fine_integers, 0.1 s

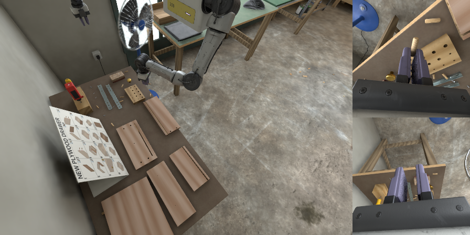R 423 -577 1075, -1 0 -100, -99 11 1, 19. L 349 -38 871, 0 0 -100, 85 52 0, 6. Base. Camera 776 662 1700, -40 -36 -85, -73 69 5
42266,-57661,107468,20881,-23409,-57,1861,34920,-3809,87075,15387,27389,-14,643,0,0,0

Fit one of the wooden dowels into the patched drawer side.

42258,-57632,107453,20878,-23409,-44,1861,34893,-3814,87043,15396,27391,8,0,1,-5,1100
